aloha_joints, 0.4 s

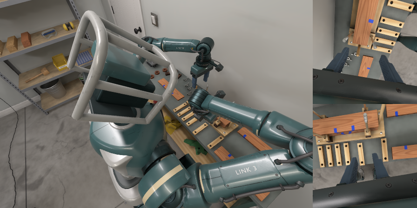R joints 124 28 -107 133 -92 73 98, 357 -64 172, 41 4 -91, 11 -99 1, 34. L joints 103 30 -89 92 -79 97 -27, 475 112 197, 0 0 -100, -100 -1 0, 70. Torso joints 405. Base. Camera 6 -294 750, 27 59 -76, 84 -53 -11
[1.794, 0.527, -1.545, 1.603, -1.371, 1.697, -0.474, 0.64, 2.165, 0.491, -1.864, 2.323, -1.609, 1.274, 1.715, 0.31, 0.405, 0.000, 0.000, 0.000]

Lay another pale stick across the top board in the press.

[1.755, 0.822, -1.561, 1.775, -1.414, 1.688, -0.602, 0.64, 2.046, 0.118, -1.906, 2.187, -1.782, 1.283, 2.063, 0.31, 0.404, 0.000, 0.000, 0.000]
